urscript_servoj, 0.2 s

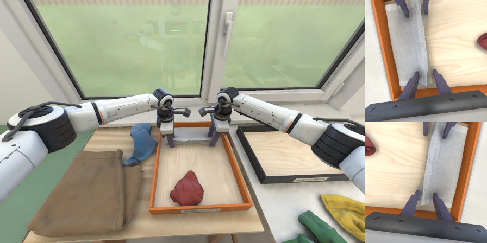R joints 74 24 -80 67 -105 81 -50, 591 -143 28, 10 7 -99, 99 4 10, 46. L joints 82 13 -95 63 -96 74 -36, 582 52 28, 11 -7 -99, -99 -4 -11, 46. Torso joints 293. Base. Head 0 41. Camera 154 0 530, 75 0 -66, 0 -100 0
servoj([1.2982, 0.4184, -1.3977, 1.1726, -1.8329, 1.4073, -0.8800]) # right
rq_move(164) # right
servoj([1.4317, 0.2214, -1.6517, 1.1073, -1.6837, 1.2855, -0.6252]) # left
rq_move(163) # left
set_torso([0.293])
set_base([0.000, 0.000, 0.0000])
set_head([0.0011, 0.7198])

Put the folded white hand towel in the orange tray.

servoj([1.2931, 0.4274, -1.4002, 1.1933, -1.8383, 1.4032, -0.8673]) # right
rq_move(156) # right
servoj([1.4289, 0.2274, -1.6543, 1.1222, -1.6873, 1.2831, -0.6158]) # left
rq_move(155) # left
set_base([0.000, 0.000, -0.0002])
